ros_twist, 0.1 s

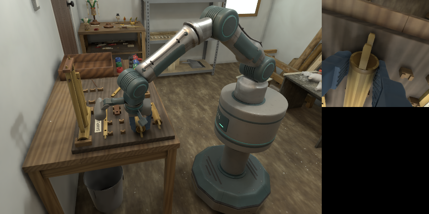R 650 207 808, 0 -30 -95, 100 4 -2, 37. Base. Camera 669 871 1356, -15 -81 -56, -99 17 2

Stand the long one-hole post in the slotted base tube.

twist: {linear: {x: -0.002, y: 0.008, z: -0.019}, angular: {x: 0.00, y: 0.00, z: 0.00}}
gripper: {position: 0.029}
cmd_vel: {linear: {x: 0.000, y: 0.000}, angular: {z: 0.00}}
